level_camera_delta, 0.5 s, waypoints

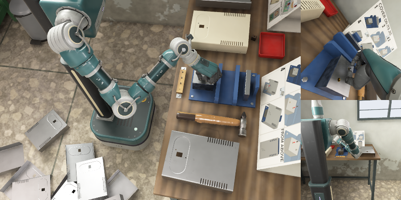R 113 1180 652, 6 96 -28, 97 -12 -19, 7, tips 18 30 106, 18 61 108, 6 43 74, -10 41 65, -21 39 59. Base. Camera 1244, -11 89 44, 99 12 0

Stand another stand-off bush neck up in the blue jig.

R468484505500500500498t500502500i500500500m500501500l500500500 B500500500
